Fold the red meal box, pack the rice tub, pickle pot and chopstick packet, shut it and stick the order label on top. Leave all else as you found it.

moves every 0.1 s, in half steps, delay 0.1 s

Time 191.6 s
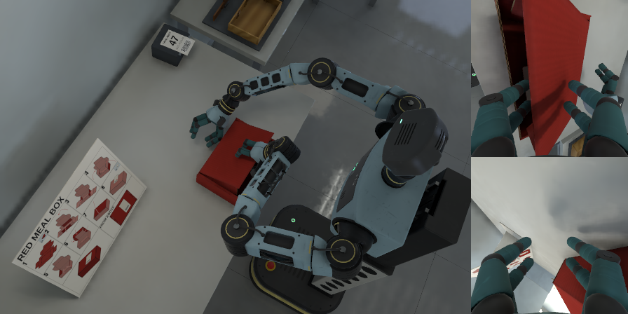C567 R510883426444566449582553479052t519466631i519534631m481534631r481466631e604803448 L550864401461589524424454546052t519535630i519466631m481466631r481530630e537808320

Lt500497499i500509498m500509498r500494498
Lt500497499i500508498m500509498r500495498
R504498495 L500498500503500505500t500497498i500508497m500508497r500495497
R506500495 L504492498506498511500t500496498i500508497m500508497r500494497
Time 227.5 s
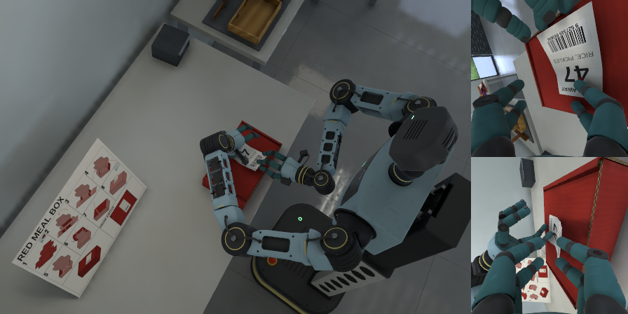C567 R564863397422542546536591478016t519484631i519516629m481517631r481483631e629828444 L547866416551575542442566453074t519545631i519455631m481454631r481544631e539819320

Ri500501502 Lr500519497
Lt499516497
R497502502 Lr500519497
R492504503
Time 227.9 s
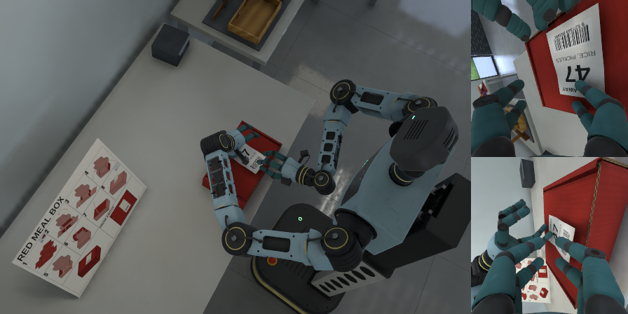C567 R564863397422542547536591478017t519484631i519517631m481517631r481483631e629828443 L547866416551575542442566453074t518545631i519455631m481454631r481545631e539819320

hold
Lt499516498
Lr500520497
hold
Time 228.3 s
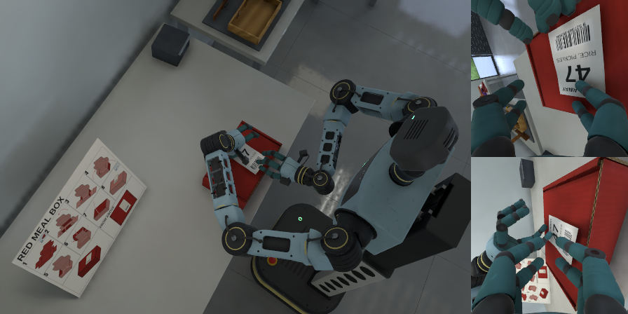C567 R563864397422542547536591478017t519484631i519517631m481517631r481483631e629828443 L547866416551575542442566453075t518546631i519455631m481454631r481545631e539819320

hold
R530500511t500497500i500502500m500502500r500498500 L498510497
R558500521t500494500i500506500m500505500r500494500 L498498497
R574500534r500495500e537490543 L498488497
R573498542501500502500t500495500i500506500m500506500r500495500 L499480496t500513498
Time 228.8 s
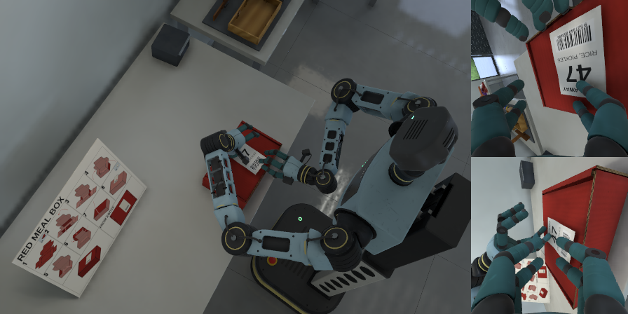C567 R569864399422543546536590478023t519480631i519520631m481519631r481480631e633827447 L547865417552575542442566453079t518550631i519455631m481454631r481549631e538819320

R566496549t500496500i500504500m500505500r500496500 L514484488t500508499r500513497
R559496554t500495500i500505500m500506500r500494500e561484550 L530490479t501501500r500507498
R556496556e582492548 L534502479t501490502r500499500
R556496556t500495500i500506500m500505500r500494500e588490546 L529512482t501487502r500488502
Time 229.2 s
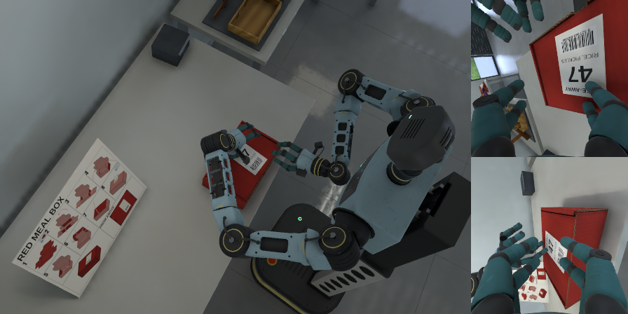C567 R579863408422542546536591478035t519474631i519525631m481525631r481475631e642825455 L549863415552574542442567453088t518559630i519455631m481454631r481563628e538819316

R554494557501502502500m500504500 L520522491t500488501r500484503
R554496560t500495500i500506500m500505500r500495500e585472541 L513530494r500483502
R553496558t500496500m500504500r500496500 L508526497r500486501
R550498555501500502500 Lt500499500r500492501
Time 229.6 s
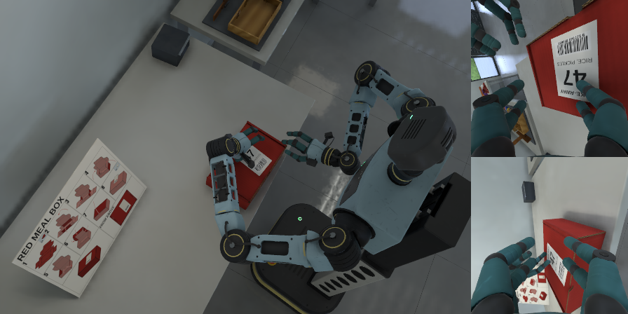C567 R587862416422542546536591478043t519470631i519530631m481530631r481470631e653822461 L552865413552574542442567453076t518547631i519455631m481454631r481548631e538821315

R535498539
R520498522 Lt500504500
Lt500505500r500499501
Lt500506500r500501500
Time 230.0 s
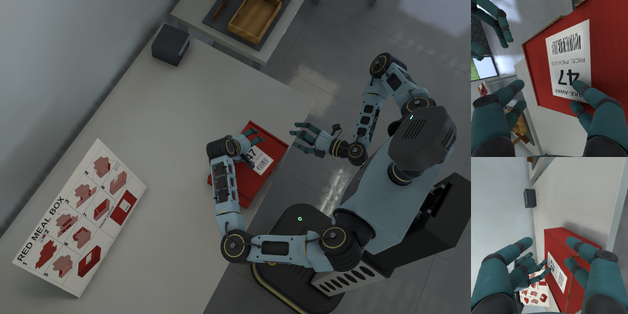C567 R594862423421541546535591479049t519467631i519533631m481532631r481468631e663817465 L552866413551575542442566453071t518542631i519455631m481454631r481541631e539821315

Lt500507500r500502500
Lt500508500r500503500
Lt500509500r500504501
hold
R504500499 Lt500509500r500505500
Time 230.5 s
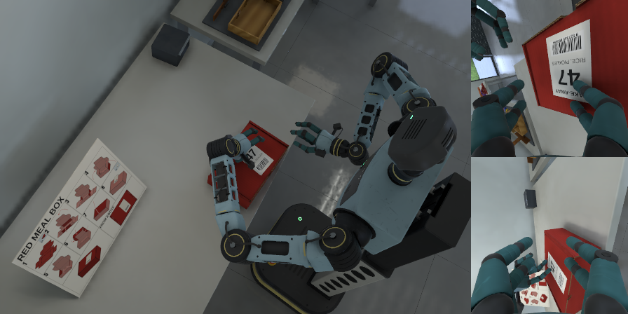C567 R594862423422541547535591479049t519467631i519533631m481532631r481468631e664817465 L552866413551575542442566453072t518543631i519455631m481454631r481542631e539821315

Lt501510500r500505500
Lt501510499r500505500
Lr500506500
Lt500510499
Lt500510499r500506500
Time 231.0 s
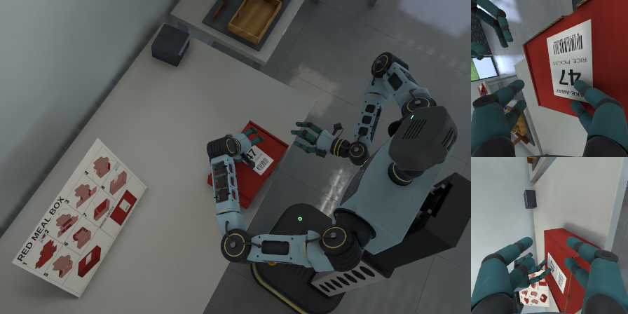C567 R595862423422541547535591479049t519467631i519533631m481532631r481468631e664817465 L552866413551575542442566453073t519544631i519455631m481454631r481543631e539821315

Lt500511499r500507500
Rt500497500i500503500m500503500r500497500 L502506499
L502488499
Rt500495500i500505500m500506500r500495500 L507474495r500508499
Rr500496500 L518466487t501509499e490488482
Rt500495500i500505500m500506500r500494500 L534468476t500498500i500505500m500504500r500497500
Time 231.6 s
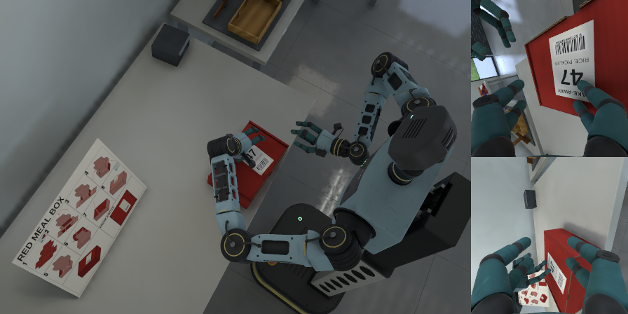C567 R595862424422541547535591479054t519465631i519535631m481535631r481465631e664817465 L553864413552575542442566453081t518552631i519455631m481454631r481548631e538820315

Ri500504500 L555480467t500483501i500518499m500517499r500480500
Rt500495500i500506500m500505500r500494500 L558496465t500493501i500499500m500499500r500495500
Rm500504500 L545514474t500497500i500499500m500501500r500496500
Rt500495500i500506500m500506500r500494500 L527528483t500503500i500490500m500491500r500506500
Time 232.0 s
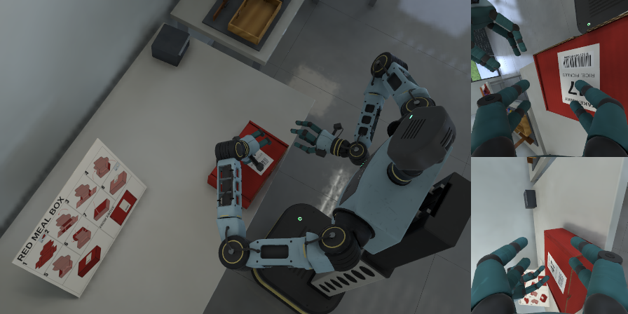C567 R595862423422541547535591479064t519460631i519540631m481540631r481460631e664817465 L559861409552574542442567453063t519543631i519464631m481463631r481540631e537819309

Rt500496500r500496500 L514538493
Rm500503500 L507536495
L503524498
hold
